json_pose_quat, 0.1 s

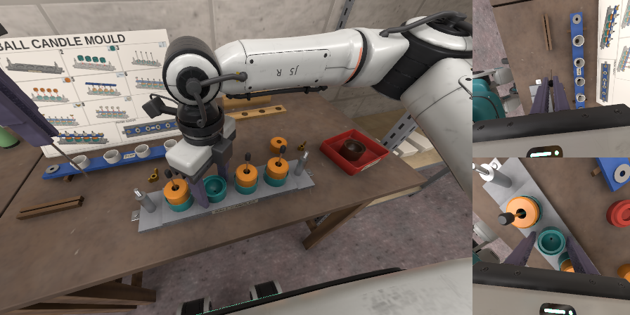R 360 -3 834, 0 0 -100, 76 -65 0, 70. L 408 251 999, -1 0 -100, 100 8 -1, 10. Base. Camera 147 -15 1171, 66 -13 -74, -19 -98 0
{"right": {"position": [0.360, -0.003, 0.834], "rotation": [0.000, 0.908, 0.418, 0.001], "gripper": 0.070}, "left": {"position": [0.408, 0.251, 0.999], "rotation": [0.002, -0.677, -0.736, 0.002], "gripper": 0.010}, "base": [0.000, 0.000, 0.000]}

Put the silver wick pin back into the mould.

{"right": {"position": [0.360, -0.003, 0.846], "rotation": [0.000, 0.908, 0.419, 0.001]}, "left": {"gripper": 0.000}}
